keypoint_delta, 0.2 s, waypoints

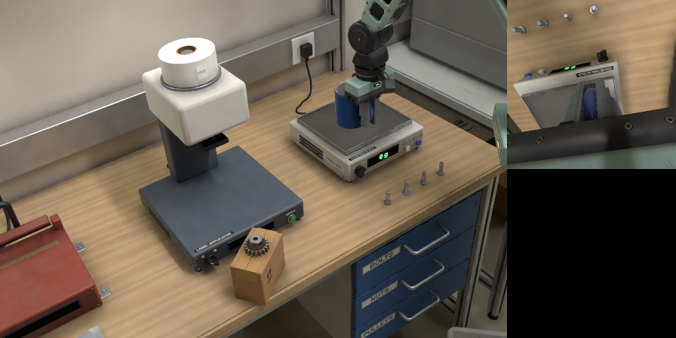R 203 773 1174, 1 100 -1, -84 0 -54, 14. Camera 950, -6 60 79, 100 10 0

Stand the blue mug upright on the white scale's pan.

R518514582487499495510500510
